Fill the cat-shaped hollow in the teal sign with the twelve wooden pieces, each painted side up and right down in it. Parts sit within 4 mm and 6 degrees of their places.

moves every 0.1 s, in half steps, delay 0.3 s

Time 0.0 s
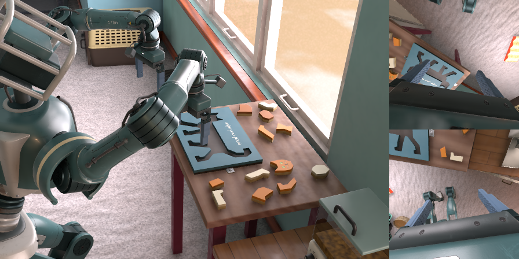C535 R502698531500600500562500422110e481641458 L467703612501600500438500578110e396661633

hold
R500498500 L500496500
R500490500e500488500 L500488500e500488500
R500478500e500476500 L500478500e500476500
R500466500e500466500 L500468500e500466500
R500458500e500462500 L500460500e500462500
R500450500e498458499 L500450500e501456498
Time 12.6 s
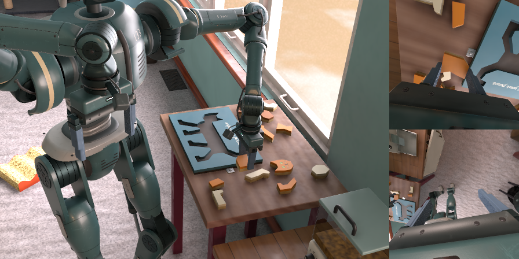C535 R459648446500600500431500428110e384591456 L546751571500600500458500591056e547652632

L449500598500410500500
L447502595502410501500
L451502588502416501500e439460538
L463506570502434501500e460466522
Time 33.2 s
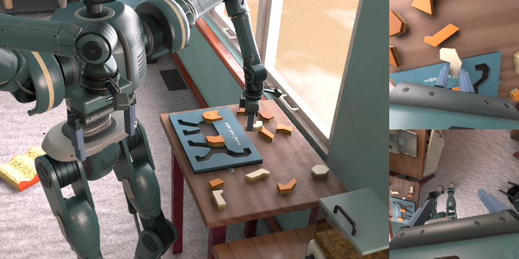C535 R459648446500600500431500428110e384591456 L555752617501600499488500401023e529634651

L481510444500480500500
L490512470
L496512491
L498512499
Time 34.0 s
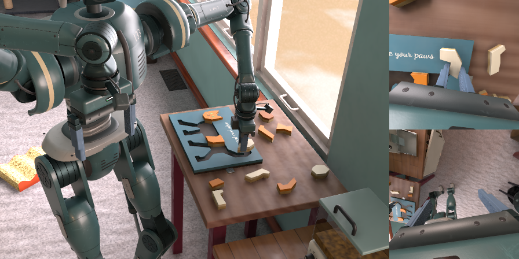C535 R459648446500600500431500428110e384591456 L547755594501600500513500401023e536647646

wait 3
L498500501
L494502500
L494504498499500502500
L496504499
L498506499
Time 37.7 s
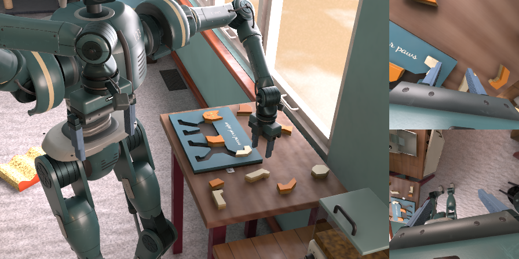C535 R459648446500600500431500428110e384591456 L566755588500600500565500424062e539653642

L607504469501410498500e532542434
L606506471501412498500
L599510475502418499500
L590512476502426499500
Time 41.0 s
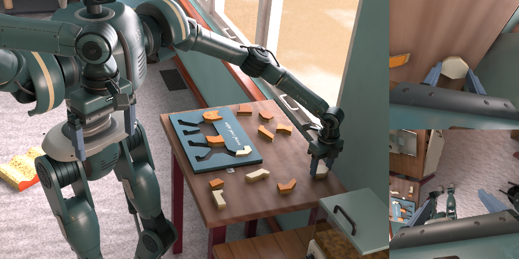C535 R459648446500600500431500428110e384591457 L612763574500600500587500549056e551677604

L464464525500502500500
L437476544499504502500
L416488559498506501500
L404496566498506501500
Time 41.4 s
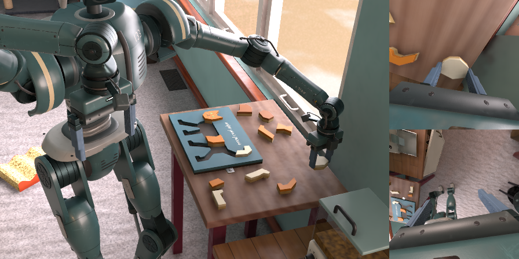C535 R459648446500600500431500428110e384591457 L609755576501600501587499549056e551672612

L399498568499506502500
L399500566499506502500
L397500568499508502500
L396500570500508500500
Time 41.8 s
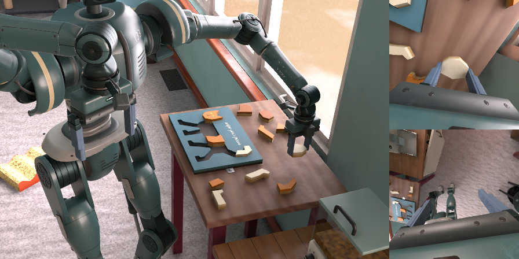C535 R459648446500600500431500428110e384591456 L591752589501600500589499545056e545662632

L404500566500506500500
Re501500498 L430500548499504502500e468464530
L460500530e471490527
L472500519500502500500e472504525
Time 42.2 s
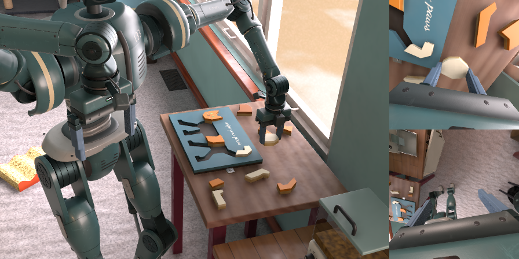C535 R459648446500600500431500428110e384591456 L569752604501600500592499540056e537647646

L472500519e474504524
L472500517500502500500e478500517
L472500517e482494513
L474500519501502502500e478494517
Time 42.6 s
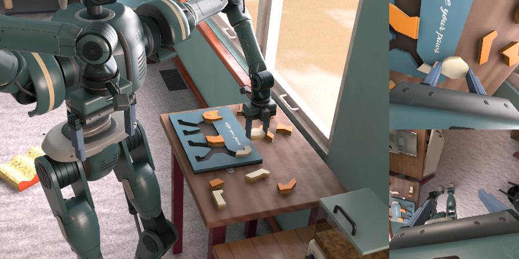C535 R459648446500600500431500428110e384592456 L560752610501600500592499538056e530643652

L458498529500504500500e467488522
L427500550500506500500e447478530
L404500564500506500500
L397498568500506500500
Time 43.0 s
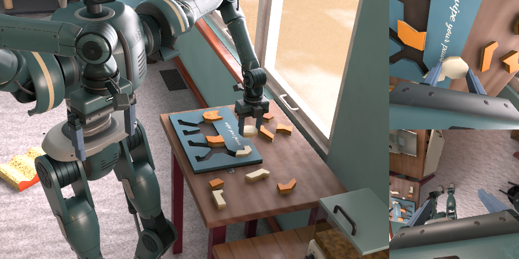C535 R459648446500600500431500428110e384591456 L554752614501600500593499537056e525642655

L399498568500506500500
L406500566500506500500e429470521
L417504555499506502500e423488521
L439508538e432502518
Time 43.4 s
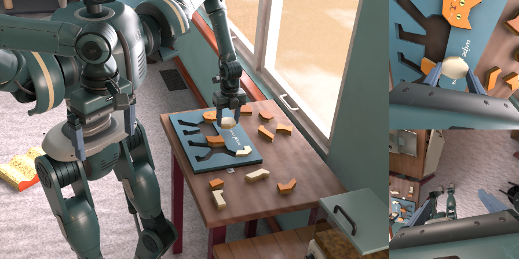C535 R459648446500600500431500428110e384591456 L534752628501600500595499532056e513635662

L464512525500502500500e453510511
L484514512e475514507
L497512503e484516506
L499508502e489516503
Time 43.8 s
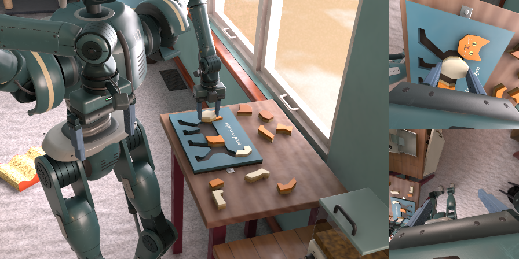C535 R458648446500600500431500428110e384591456 L518754639501600499596499529056e497632666

L500504500e493506502
Le496504501
hold
hold
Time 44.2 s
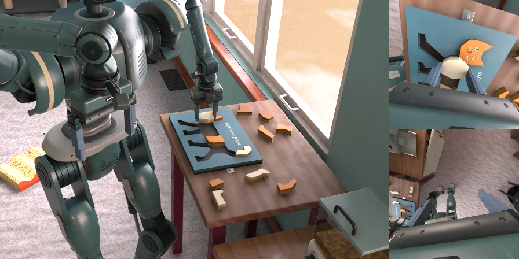C535 R459648446500600500431500428110e384591456 L517756640501600499596499529056e492635668

hold
hold
Le487504502
Le470518504
Le455524506
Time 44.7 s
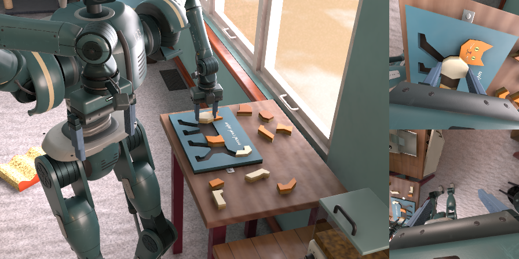C535 R459648446500600500431500428110e384591456 L517756640501600499596499529056e492635668

Le446526505
L501502498e453528503
L504504495502502501500e479520502
L504506495e496516501
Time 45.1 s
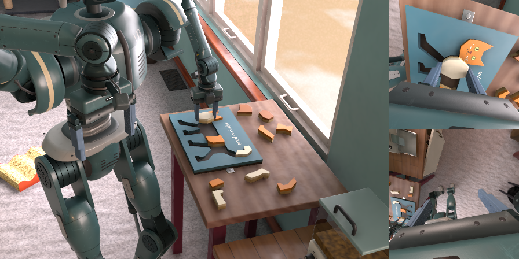C535 R459648446500600500431500428110e384591456 L517756640501600499596499529056e486638669

L503508497
L500508500
L500510500
L500510500
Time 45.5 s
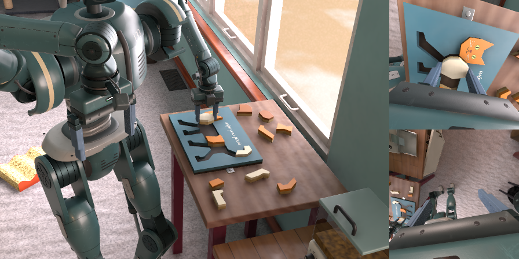C535 R459648446500600500431500428110e384591456 L517757639501600500596499528056e480643669

L500510500
L502508501e492514500
L503508503e449542496
L499508502e428554491
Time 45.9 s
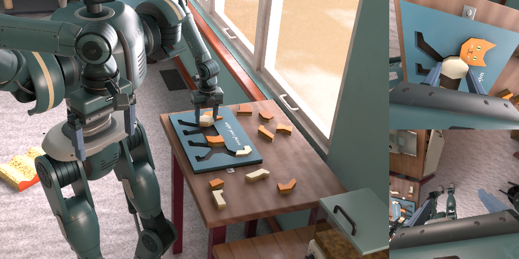C535 R459648446500600500431500428110e384591456 L517759639501600500596499528056e481645669

L497510497e457540492
L499512498e485522496
L500512500e485524494
L500508500e481524492
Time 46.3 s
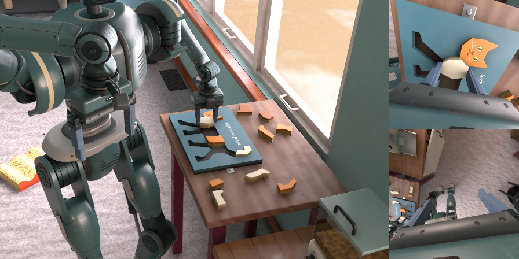C535 R458648446500600500431500428110e384591456 L517761640501600500596499528056e472653668

L500500500e502498501
hold
L500500500
hold
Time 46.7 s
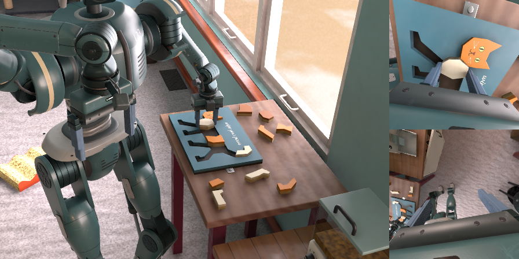C535 R458648446500600500431500428110e384591456 L517763639501600500596499528056e468658667

hold
hold
L500500500500500500510
L500500500500500500507
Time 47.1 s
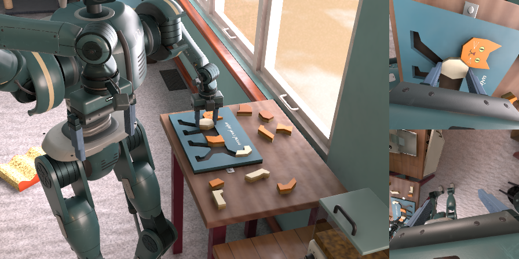C535 R459648446500600500431500428110e384591456 L517763639501600500596499528056e469656668

hold
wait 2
L500492500
L500484500e509478505
L506476502e527462508
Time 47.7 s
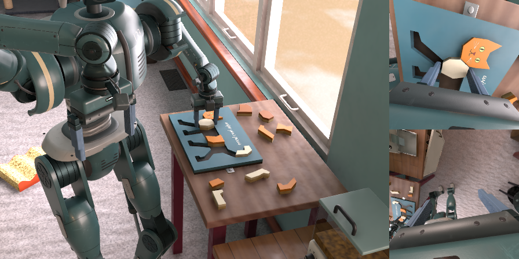C535 R459648446500600500431500428110e384591456 L517763639501600500596499528063e469656668

L515468500500502500508e537452509
L542472500500508500500e571452508
L570484497499516502500e593470504
L594494498499522502500e594492498
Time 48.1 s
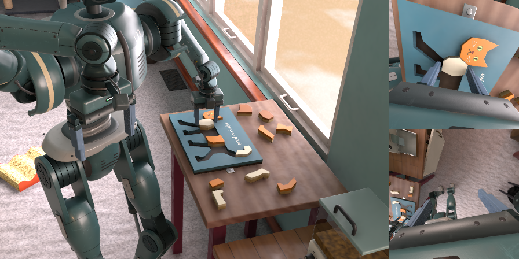C535 R458648446500600500431500428110e384591456 L518759639501600501596499528063e472652668

L611498499500524500500
L617500499500524500500
L617500499500526500500
L619500499498526499500
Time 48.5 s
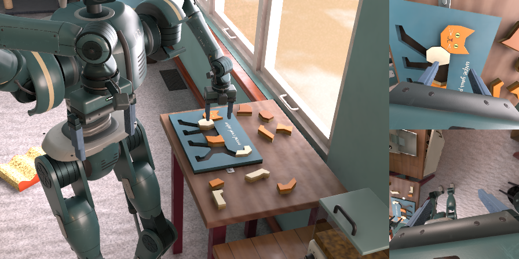C535 R459648446500600500431500428110e384591456 L532755639500600500598500518071e489645669

L618500501500526500500e597502462
L618504501501526498500e609490448
L619508499501526498500e608492438
L607510498500522500500e592508435
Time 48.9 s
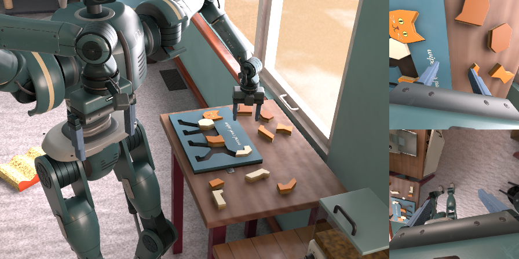C535 R459648446500600500431500428110e384591456 L557755638500600499600500498071e509648664

L592510498500520500500e572516438
L565508500501514498500e546516455
L533506501501508498500
L512504501
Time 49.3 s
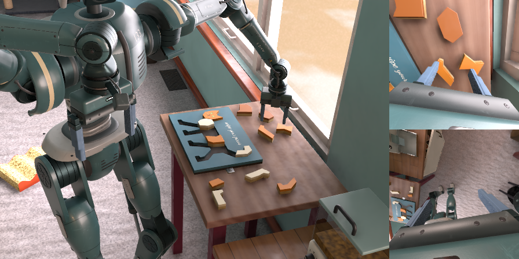C535 R459648446500600500431500428110e384591456 L582757638500600499598500480071e531648651

L504502501
hold
hold
hold
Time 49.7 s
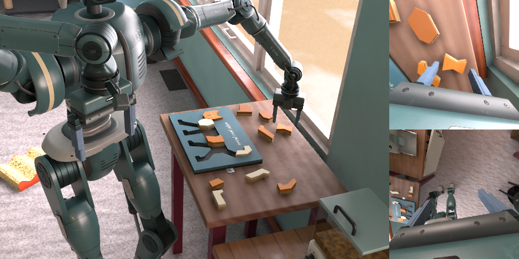C535 R459648446500600500431500428110e384591456 L591758637500600499596499473071e538650644

L497510497
L495522494
L497526497
L498524499
L498520499
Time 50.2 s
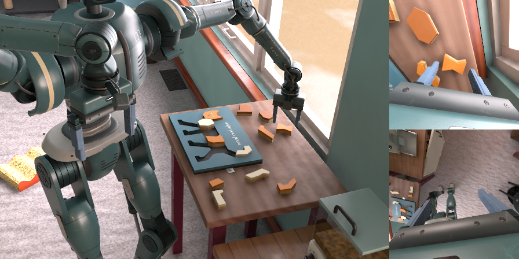C535 R459648446500600500431500428110e384591456 L591759637501600499596499473071e539650643

L500514500
L500508500
hold
hold
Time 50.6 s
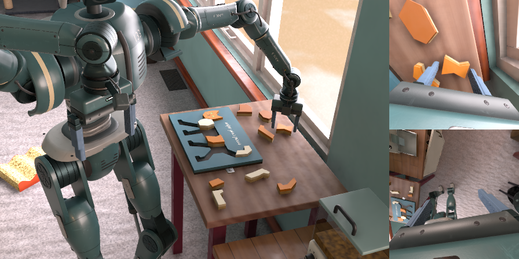C535 R459648446500600500431500428110e384591456 L590764637500600499596499473071e542652640

L500500500500500500481
hold
hold
hold
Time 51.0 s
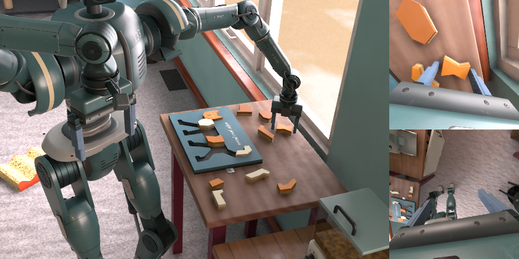C535 R459648446500600500431500428110e384591456 L591765637501600499596499473071e542653639

hold
hold
L500500500500500500495
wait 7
L500490500
L500478500
L498466499
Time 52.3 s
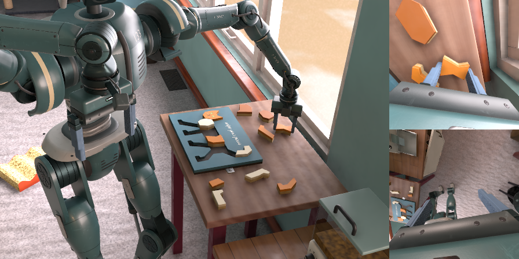C535 R459648446500600500431500428110e384591456 L591765637501600499596499473056e542653639

L496456499500504500500
L484454497500516500500
Re500500500 L468460497500532500500e462478539
L447476495499554502500e459474534
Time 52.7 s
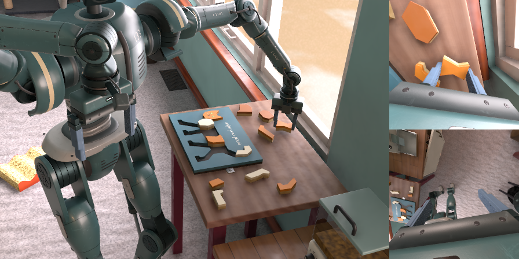C535 R459648446500600500431500428110e384591456 L590761637501600499596499473056e540651642

L429488494499574502500e456476535
L422496490498582501500e452480536
L417500492498584501500
L415500490498586499500
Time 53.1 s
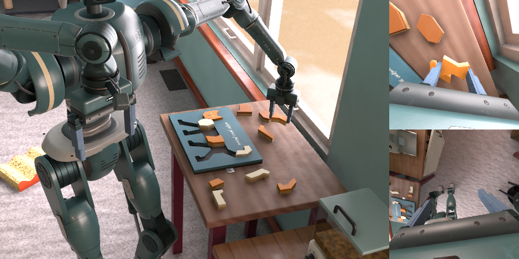C535 R459648446500600500431500428110e384591456 L583753636500600500586500450056e531646651

L415500492500588500500
L417500492500586500500
L415500492499588502500e466478515
L415500492499586502500
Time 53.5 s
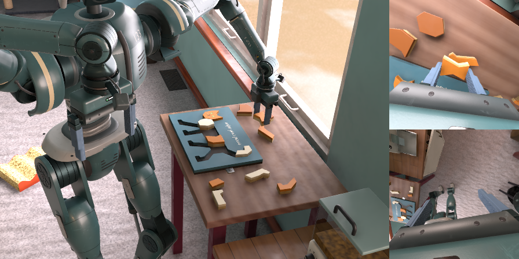C535 R459648446500600500431500428110e384591456 L566752634501600499539499408056e521641658

L417500490500586500500
L415500492500588500500
L417500492500586500500
L419502493500584500500e484486504
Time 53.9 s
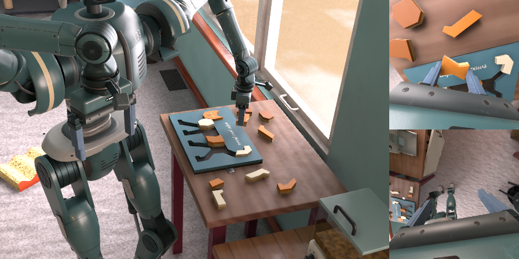C535 R459648446500600500431500428110e384591456 L547752633501600499474499404056e514635661

L423504492500580500500
L440506493500562500500
L459510496500542500500
L480512498500522500500
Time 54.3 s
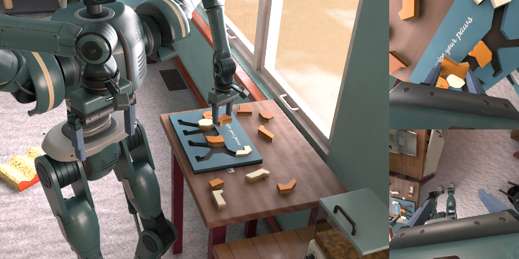C535 R459648446500600500431500428110e384591456 L529752631501600499420501440056e511631662

L494512500
L500510500
L500508500500500500500
hold
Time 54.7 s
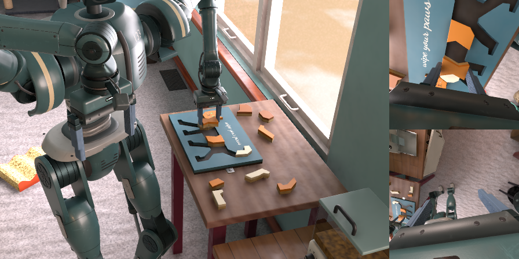C535 R459648446500600500431500428110e384591456 L519754630502600499404501471056e510631662

hold
hold
hold
hold
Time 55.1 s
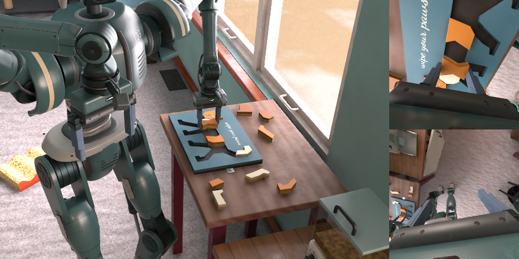C535 R459648446500600500431500428110e384591456 L519756630502600499404501471056e511633662

hold
L501502504
L500502506
L500502506
L500504506
L501508502
L500510500
L500510500
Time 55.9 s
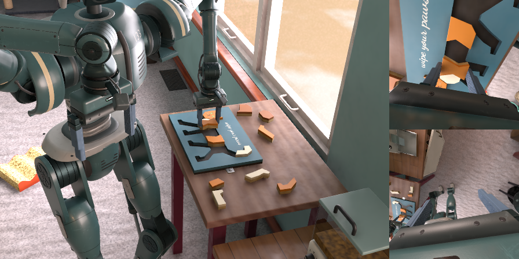C535 R459648446500600500431500428110e384591456 L519756631502600499404501471056e511633662

L500510500
L500510500499502502500
L501510498
L500510500500500500500
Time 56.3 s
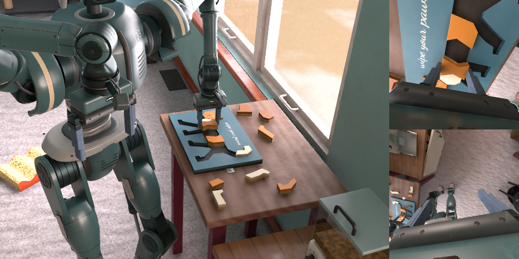C535 R459648446500600500431500428110e384591456 L519758632502600499404501471056e512635662

L500510500
L500508500
L500510500
L500510500
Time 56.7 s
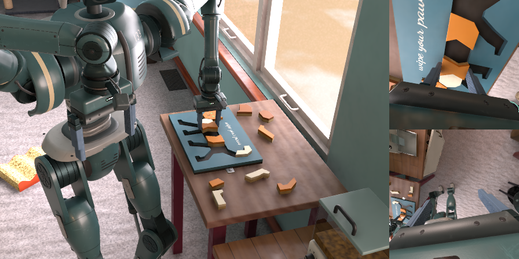C535 R459648446500600500431500428110e384591456 L519761632501600499404501472056e514637661

L500508500
hold
L500500500
hold
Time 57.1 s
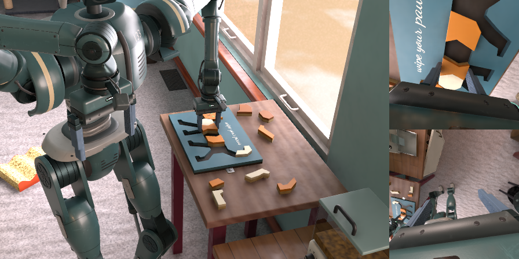C535 R459648446500600500431500428110e384591456 L519763632501600499404501471056e515638661

hold
hold
hold
hold
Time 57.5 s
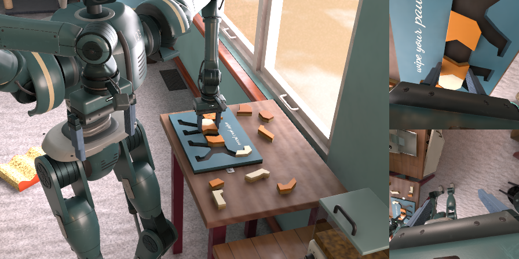C535 R459648446500600500431500428110e384591456 L519763632501600499404501472056e515638661

L500500500500500500510
L500500500500500500507
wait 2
L500498500
L500490500
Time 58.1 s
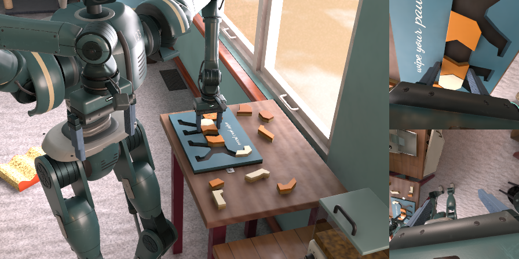C535 R459648446500600500431500428110e384591456 L519763632501600499404501472063e515638661

L502480501500498500500
L508472507500492500500
L517470520500482500508
L538476542500460500500
